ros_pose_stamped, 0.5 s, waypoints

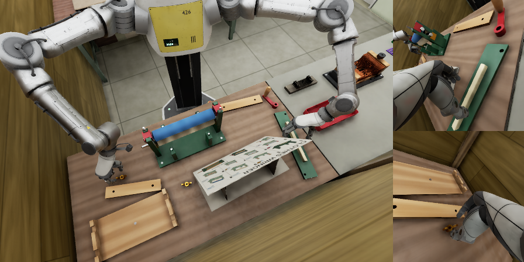R 655 -372 884, 1 0 -100, 83 -55 0, 21, tips 14 25 134, 17 77 136, 6 47 80, -11 43 72. L 602 473 888, 33 1 -95, 33 94 12, 76, tips 11 -5 134, 25 -97 136, 7 -98 135, -11 -98 131. Base. Camera 896 -8 1687, -44 2 -90, 15 99 -5
right_pose: {position: {x: 0.6548, y: -0.3723, z: 0.8839}, orientation: {x: 0.881, y: 0.473, z: 0.003, w: 0.000}}
right_gripper: {position: 0.0210}
right_thumb: {thumb_x: 0.0143, thumb_y: 0.0246, thumb_z: 0.1344}
right_index: {index_x: 0.0167, index_y: 0.0769, index_z: 0.1360}
right_middle: {middle_x: 0.0065, middle_y: 0.0466, middle_z: 0.0800}
right_ring: {ring_x: -0.0108, ring_y: 0.0434, ring_z: 0.0715}
left_pose: {position: {x: 0.6021, y: 0.4733, z: 0.8885}, orientation: {x: 0.176, y: 0.971, z: 0.033, w: 0.162}}
left_gripper: {position: 0.0761}
left_thumb: {thumb_x: 0.0111, thumb_y: -0.0049, thumb_z: 0.1343}
left_index: {index_x: 0.0246, index_y: -0.0968, index_z: 0.1357}
left_middle: {middle_x: 0.0068, middle_y: -0.0975, middle_z: 0.1353}
left_ring: {ring_x: -0.0114, ring_y: -0.0981, ring_z: 0.1314}
base: {forward: 0.0000, left: 0.0000, turn_left: 0.000}

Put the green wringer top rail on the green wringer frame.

right_pose: {position: {x: 0.6547, y: -0.3725, z: 0.8838}, orientation: {x: 0.881, y: 0.473, z: 0.003, w: 0.000}}
right_gripper: {position: 0.0209}
right_thumb: {thumb_x: 0.0147, thumb_y: 0.0246, thumb_z: 0.1345}
right_index: {index_x: 0.0166, index_y: 0.0768, index_z: 0.1360}
right_middle: {middle_x: 0.0064, middle_y: 0.0468, middle_z: 0.0803}
right_ring: {ring_x: -0.0108, ring_y: 0.0434, ring_z: 0.0722}
left_pose: {position: {x: 0.6140, y: 0.4828, z: 0.8822}, orientation: {x: -0.025, y: 1.000, z: 0.001, w: -0.001}}
left_gripper: {position: 0.0759}
left_thumb: {thumb_x: 0.0108, thumb_y: -0.0050, thumb_z: 0.1343}
left_ring: {ring_x: -0.0113, ring_y: -0.0981, ring_z: 0.1310}
base: {forward: -0.0001, left: -0.0003, turn_left: 0.000}
